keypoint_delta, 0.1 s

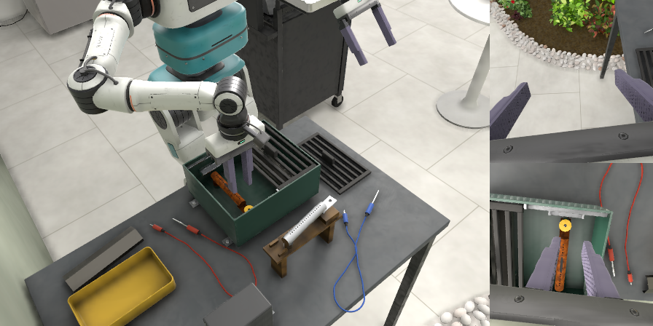R -67 786 671, -1 100 -3, -82 -2 -57, 33. L 340 726 1107, 45 74 -50, -74 0 -67, 128. Base. Camera 1718, -5 73 68, 100 7 0

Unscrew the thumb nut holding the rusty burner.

R510539499500498508503500505 L500500500 B500500500
